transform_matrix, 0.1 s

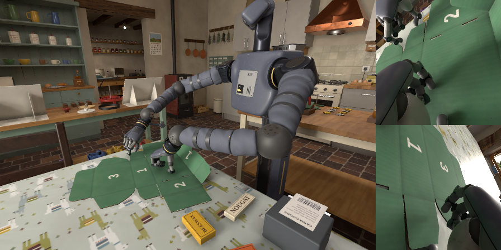R 638 -177 10, 32 0 -95, 52 84 18, 35, tips 15 12 109, 15 80 110, 6 44 74, -10 40 66, -21 39 60. L 526 22 -1, 2 -1 -100, -41 91 -2, 26, tips 16 -18 107, 16 -75 108, 6 -43 74, -10 -40 66, -21 -39 60. Base. Camera 699 728 433, -35 -88 -30, -93 38 -1
right matrix: -0.790 0.521 0.324 0.638 0.550 0.835 -0.003 -0.177 -0.272 0.176 -0.946 0.010; gripper: 0.035; thumb: 0.015 0.012 0.109; index: 0.015 0.080 0.110; middle: 0.006 0.044 0.074; ring: -0.010 0.040 0.066; little: -0.021 0.039 0.060
left matrix: -0.910 -0.415 0.015 0.526 -0.415 0.910 -0.011 0.022 -0.010 -0.016 -1.000 -0.001; gripper: 0.026; thumb: 0.016 -0.018 0.107; index: 0.016 -0.075 0.108; middle: 0.006 -0.043 0.074; ring: -0.010 -0.040 0.066; little: -0.021 -0.039 0.060
base: 0.000 0.000 0.000

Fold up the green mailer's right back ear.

right matrix: -0.790 0.523 0.321 0.642 0.551 0.834 -0.002 -0.184 -0.269 0.175 -0.947 0.008; gripper: 0.034; thumb: 0.015 0.013 0.110; little: -0.021 0.039 0.059
left matrix: -0.910 -0.415 0.000 0.524 -0.415 0.910 -0.003 0.025 0.001 -0.003 -1.000 -0.022; gripper: 0.035; thumb: 0.017 -0.014 0.110; index: 0.014 -0.085 0.111
